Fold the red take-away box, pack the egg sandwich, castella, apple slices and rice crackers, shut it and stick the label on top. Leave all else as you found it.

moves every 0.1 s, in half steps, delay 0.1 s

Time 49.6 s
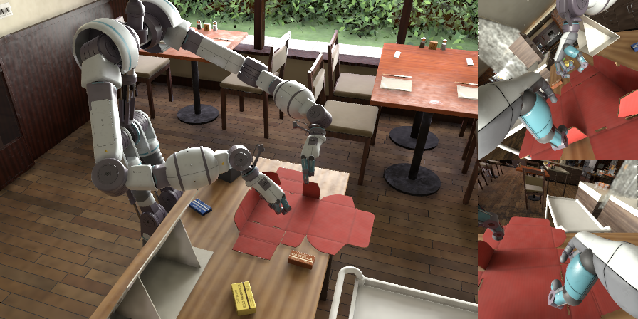C534 R529764561517595526564509424029t524524634i524592635m509554593e387721551 L563756600502597474528524593043t521485648i521398650m508446593e511697728

R513506464501536513500t500501500i500498499m500501500 L417482521523518476500i500496502
R513506464502536515500t500500501i501495496m500500499 L409486505522518479500t502503501
R512506462502536515500t500496502i500501499m500500502 L402494486520514483500t501502500
R513502464502536515500t500497500i500503500 L403508457513510490500t498501500e504484469
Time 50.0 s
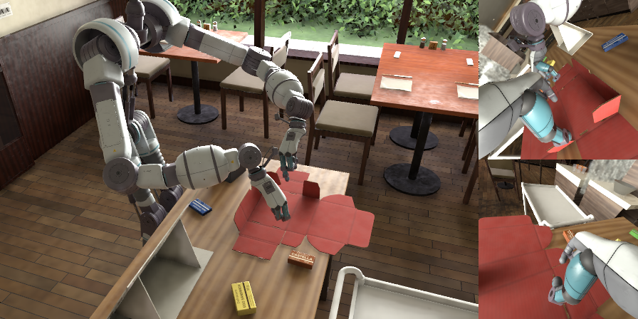C534 R532764554515596525541516410022t524529633i525587634m509555592e396722555 L545751604516598488541504591052t524492653i521393654m508446593e515688738

R513504464501536513500m500500501 L415526442e496504453
R513504464501536513500 L442560452e487528456
R514504463502536515500 L469592472e478546469
R515504464502536515500t500499500 L489610490e475556478
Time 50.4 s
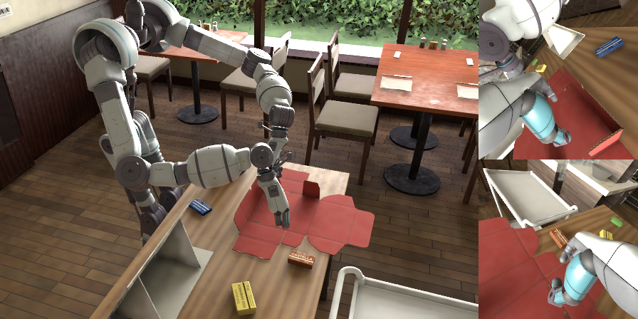C534 R534764546513596523515521403026t524526633i525591635m509554593e406722558 L530759594519598492544499590053t522493653i521392654m508446593e515688731

R517500466501536513500 L496608498e472554482
R511504465501536513500 L498590501e475544487
R511506465503534512500 L498564501e482530490
R510530470503530512500 L500542500
